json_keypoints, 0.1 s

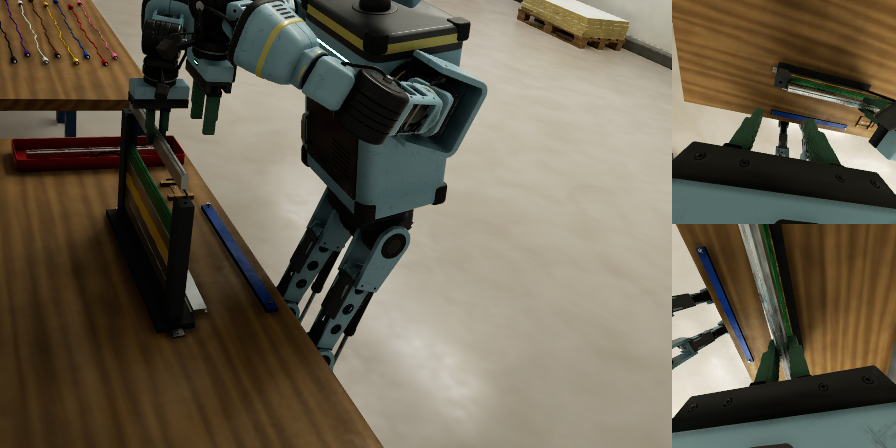R 497 4 328, -1 0 -100, 100 0 -1, 14. L 477 209 458, 1 -1 -100, 0 -100 1, 58. Base. Camera 889 1297 946, -49 -72 -49, -87 46 20
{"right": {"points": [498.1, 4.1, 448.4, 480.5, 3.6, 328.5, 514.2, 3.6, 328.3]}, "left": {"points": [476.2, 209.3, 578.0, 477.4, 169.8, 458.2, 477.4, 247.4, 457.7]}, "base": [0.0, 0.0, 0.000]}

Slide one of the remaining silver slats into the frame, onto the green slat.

{"right": {"points": [497.9, 3.1, 444.4, 487.2, 2.6, 324.5, 507.2, 2.6, 324.4]}, "left": {"points": [476.2, 209.4, 577.7, 477.3, 169.8, 457.9, 477.3, 247.4, 457.5]}, "base": [0.1, 0.0, 0.000]}
